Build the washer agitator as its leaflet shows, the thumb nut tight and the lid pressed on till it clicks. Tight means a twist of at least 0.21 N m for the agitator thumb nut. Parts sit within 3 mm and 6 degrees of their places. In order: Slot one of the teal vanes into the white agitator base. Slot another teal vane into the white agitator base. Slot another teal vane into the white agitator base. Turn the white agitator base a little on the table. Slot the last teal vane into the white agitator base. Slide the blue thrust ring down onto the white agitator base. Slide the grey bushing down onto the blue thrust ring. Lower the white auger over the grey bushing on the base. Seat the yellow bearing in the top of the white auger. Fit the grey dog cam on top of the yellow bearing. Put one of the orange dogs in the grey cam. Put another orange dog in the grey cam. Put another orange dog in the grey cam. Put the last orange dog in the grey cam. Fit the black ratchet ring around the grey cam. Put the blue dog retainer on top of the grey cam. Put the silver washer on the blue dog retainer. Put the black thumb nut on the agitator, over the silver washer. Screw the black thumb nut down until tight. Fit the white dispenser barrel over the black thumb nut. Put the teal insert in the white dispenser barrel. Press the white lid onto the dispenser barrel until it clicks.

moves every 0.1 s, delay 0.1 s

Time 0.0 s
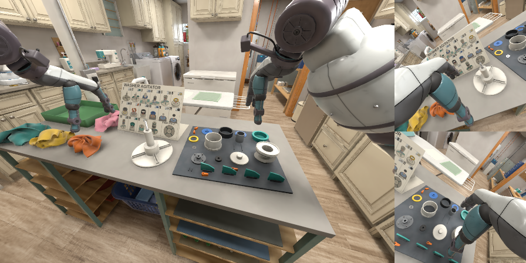C533 R547546355500600499519501598119t521486652i530630654m506630655e626559288 L410551353499600500482500402119t521514652i530370654m506370654e337566268 E510533

hold
R500498500 L500498500
R500494500e499496500 L500494500e498491497
R500489499e498491499 L500489500e497484495
R500484499e498486498 L500484499e497479494
R500481499e498482498 L500481499e498477495
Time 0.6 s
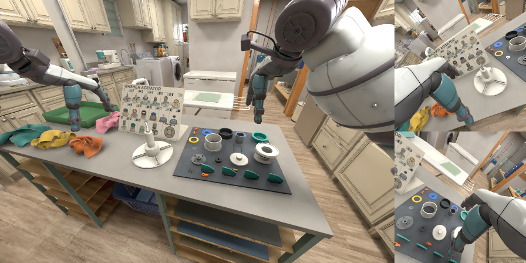C533 R547546355500600499519501598119t521486652i530630654m506630655e625560289 L410551354499600500481500402119t521514652i530370654m506370654e336564268 E510533

R500477500e498479498 L500477500e498475497
R500473500501500500500e497477499 L500473500e500475500
R500472500e496477500 L500472500501500500500e501476501
R500475500e497479499 L500475500e501478500
R500477500e497479499 L500477500e501479500
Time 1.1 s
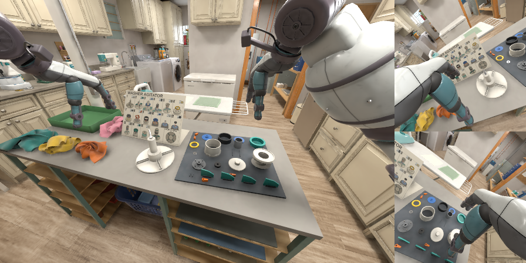C533 R547543358500600500519500598119t521486652i530630654m506630655e624559291 L410549357499600501482501402119t521514652i530370654m506370654e337563271 E510533

R500479500e498479498 L500479500e500479499
R500479500e498480499 L500479500e500479499
R500481500e498482498 L500481500e500481499
R500479500e497481498 L500479500e501481500
R500477500e497479498 L500477500e501479499
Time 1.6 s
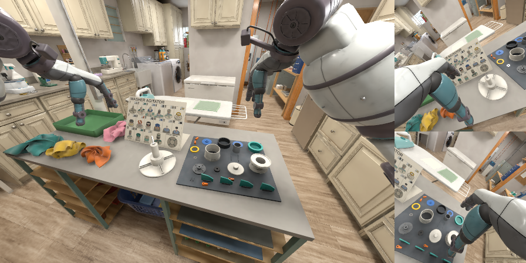C533 R548543361500600500519500598119t521486652i530630654m506630655e623560293 L411549359499600501482501402119t521514652i530370654m506370654e337563273 E510533

R500476500e497478498 L500476500e501477499
R500476499e497478497 L500476500e500477499
R500476499e497478497 L500476500e500477498
R500474500e497477497 L500475499e501476499
R500475500e497477497 L500475499e501477498
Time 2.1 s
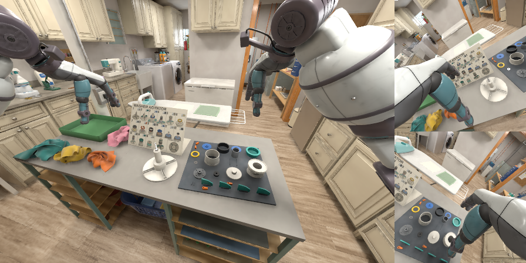C533 R549543364500600500519500598119t521486652i530630654m506630655e622562295 L412549363499600501482501402119t521514652i530370654m506370654e339564277 E510533

R500477500e497479496 L500476500501500500500e501477498
R500478499e497480495 L501478500e501478497
R500478499501500500500e497478494 L501478500e501477496
R500476500e496477494 L500477500e501476496
R500478500e496478493 L500477500e501477496
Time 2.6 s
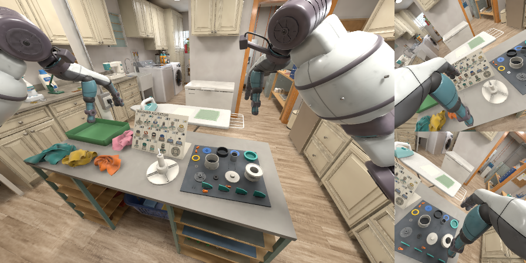C533 R550545370500600501519499598119t521486652i530630654m506630655e621564298 L413551368499600501482501402119t521514652i530370654m506370654e340566281 E510533

R500480500e495479492 L500479500e502478496
R500482500e495480491 L500482500e502478495
R500486501e495483490 L500485500e501479493
R500492501499500500500e495488490 L500492501499500500500e501484493
R500498502e494496494 Le502491497
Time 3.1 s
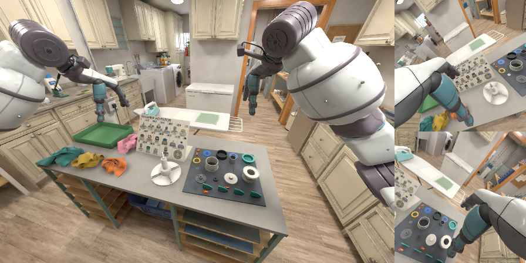C533 R551551379499600500519500598119t521486652i530630654m506630655e621569302 L414556377499600501482501402119t521514652i530370654m506370654e343569287 E510533

R500503502499500500500e495503498 L501502502499500500500
Re497505501
L500498501
hold
hold
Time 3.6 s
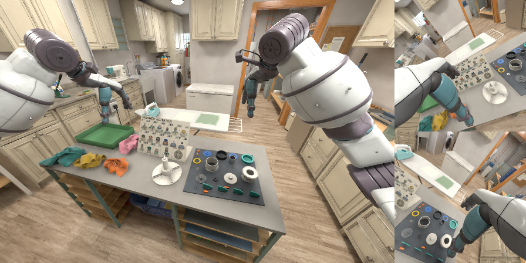C533 R551553380499600499519501598119t521486652i530630654m506630655e619571302 L415559378499600500482499402119t521514652i530370654m506370654e344570288 E510533

R500498499 B501499502
B506496511
B515491526
B525485543
B534480557
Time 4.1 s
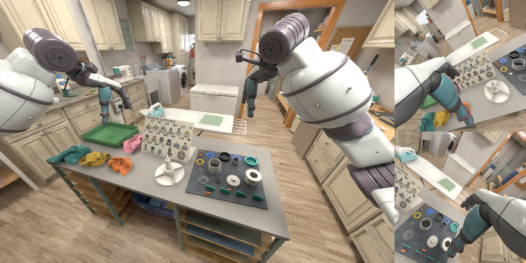C533 R552553380500600500519500598119t521486652i530630654m506630655e620571304 L415558379499600500482500402119t521514652i530370654m506370654e344570289 E510533

B539477566
B541476568
B539477565
B533480557
B525485544
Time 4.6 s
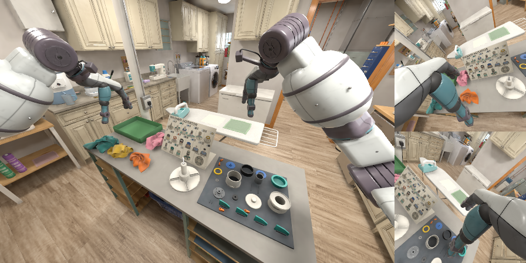C533 R551553380499600499519501598119t521486652i530630654m506630655e619571302 L415558378499600500482500402119t521514652i530370654m506370654e343570287 E511533

B515491527
hold
hold
hold
hold
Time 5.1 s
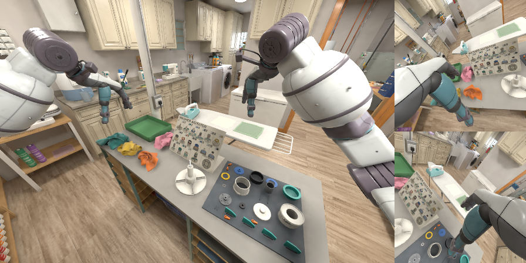C533 R552553380500600499519501598119t521486652i530630654m506630655e620571303 L415558378499600500482500402119t521514652i530370654m506370654e344570289 E510533

hold
hold
hold
hold
hold
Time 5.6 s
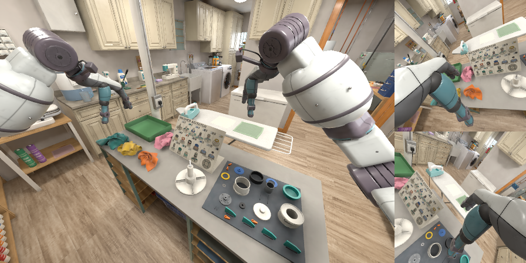C533 R551553380499600499519501598119t521486652i530630654m506630655e619571302 L415558378499600500482500402119t521514652i530370654m506370654e344570288 E510533

hold
hold
E490512
E469536
E447562
